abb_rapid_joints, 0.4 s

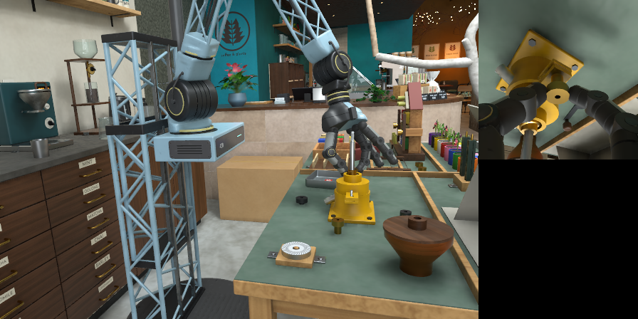R joints 28 21 24 133 -57 26 15, 569 -124 106, 19 -25 -95, 86 51 4, 21, tips 0 -24 175, 30 105 171, 0 20 177, -30 107 171. Torso joints 480. Camera 544 -1109 349, -28 94 -21, 96 27 -6
MoveAbsJ [27.8,20.9,23.6,132.8,-57.2,25.7,15.4], vmax, fine, tool0;
g_MoveTo 21.0;
Set_thumb [0.0,-24.0,175.4];
Set_index [30.3,104.9,171.1];
Set_middle [0.0,20.4,177.4];
Set_ring [-30.3,106.6,170.8];
Set_torso [479.8];

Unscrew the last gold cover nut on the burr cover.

MoveAbsJ [37.6,19.9,29.3,135.7,-59.2,16.5,-11.6], vmax, fine, tool0;
g_MoveTo 6.4;
Set_thumb [0.0,-5.5,168.5];
Set_index [30.3,97.4,175.7];
Set_middle [0.0,-5.9,165.6];
Set_ring [-30.3,97.5,175.2];
